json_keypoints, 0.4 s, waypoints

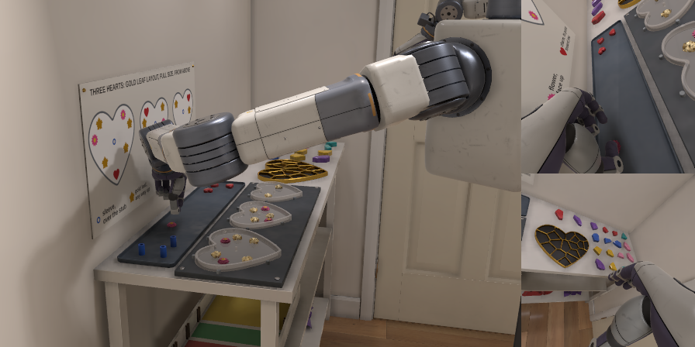R 472 -409 296, 0 0 -100, 100 0 0, 96, tips 15 -12 123, 21 106 124, 4 106 125, -13 107 122, -28 104 102. L 647 276 26, 0 0 -100, -71 70 0, 15, tips 17 -25 106, 17 -68 108, 6 -43 74, -10 -40 66, -21 -39 60. Base. Camera -324 968 456, 68 -68 -27, -70 -71 0
{"right": {"points": [471.8, -408.9, 415.5, 414.0, -408.9, 295.4, 530.0, -408.9, 295.7], "thumb": [14.9, -12.0, 123.1], "index": [21.1, 105.6, 124.2], "middle": [3.9, 106.3, 125.3], "ring": [-12.5, 106.7, 121.6], "little": [-28.1, 104.4, 102.2]}, "left": {"points": [647.1, 276.3, 146.3, 634.3, 288.9, 26.3, 659.6, 264.1, 26.3], "thumb": [17.0, -25.5, 106.3], "index": [17.0, -68.5, 107.9], "middle": [6.3, -43.3, 74.2], "ring": [-9.6, -39.9, 66.2], "little": [-21.4, -39.4, 59.8]}, "base": [0.0, 0.0, 0.000]}

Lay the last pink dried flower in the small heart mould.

{"right": {"points": [472.0, -409.3, 415.3, 414.2, -409.2, 295.2, 530.2, -409.3, 295.4]}, "left": {"points": [655.9, 294.8, 135.9, 645.2, 309.3, 16.0, 666.6, 281.4, 15.8], "thumb": [17.0, -25.4, 106.7], "index": [16.8, -68.4, 107.8], "middle": [6.3, -43.4, 74.0], "ring": [-9.6, -40.4, 65.6], "little": [-21.0, -39.4, 59.0]}, "base": [-0.2, -0.1, 0.000]}
